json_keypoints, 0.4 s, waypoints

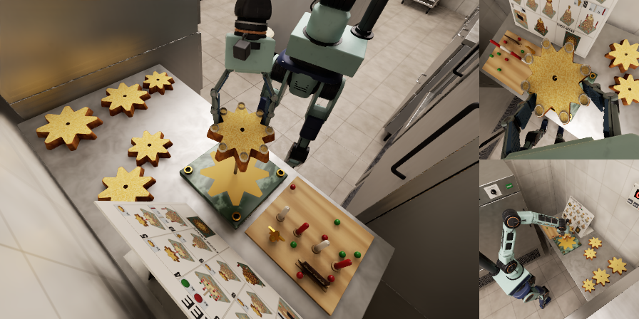R 581 -89 210, 34 17 -92, 43 -90 0, 106. Base. Camera 949 21 608, -55 -14 -82, -40 91 11
{"arm": {"points": [539.4, -108.9, 321.3, 553.5, -32.0, 210.5, 608.1, -145.5, 210.3]}, "base": [0.0, 0.0, 0.000]}

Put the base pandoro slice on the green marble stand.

{"arm": {"points": [539.0, -107.9, 312.1, 553.4, -31.6, 201.4, 607.7, -143.9, 201.3]}}
